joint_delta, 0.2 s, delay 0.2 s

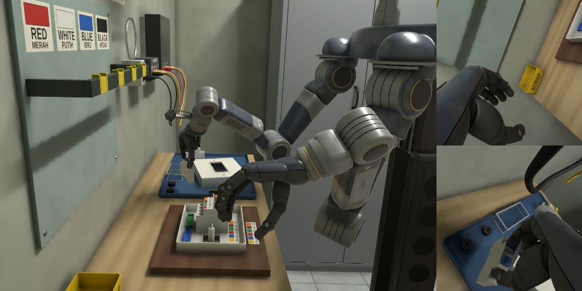R joints -8 43 -18 79 -28 -115 73, 553 -161 119, 1 0 -100, 43 -90 1, 24, tips 15 19 124, 15 72 125, 7 44 68, -10 40 61, -21 40 55. L joints 27 26 33 118 39 -106 -73, 415 423 197, 42 27 -86, -84 48 -26, 46, tips 15 -16 124, 21 -77 125, 4 -78 125, -12 -78 122, -27 -80 109. Torso joints 595. Base. Camera 468 980 483, -1 -96 -26, -100 1 2

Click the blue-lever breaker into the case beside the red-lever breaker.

R410451543668426539471485t501517496i502483496m500500497r500501496l500501498 L500500500501500499501500t500500500i500501500m500501500r500500500l500500500
